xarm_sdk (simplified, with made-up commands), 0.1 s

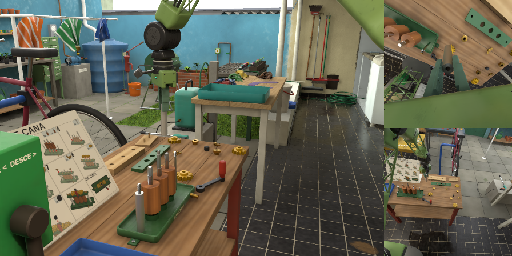R 835 -79 254, 0 0 -100, 78 -63 0, 21. Base. Camera 263 847 524, 43 -85 -29, -89 -45 0
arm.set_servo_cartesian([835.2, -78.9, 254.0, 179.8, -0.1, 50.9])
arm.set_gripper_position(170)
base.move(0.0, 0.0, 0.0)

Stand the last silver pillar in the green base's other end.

arm.set_servo_cartesian([799.4, -43.2, 267.1, 179.9, 0.0, 53.9])
arm.set_gripper_position(0)
base.move(0.0, -0.2, 0.0)
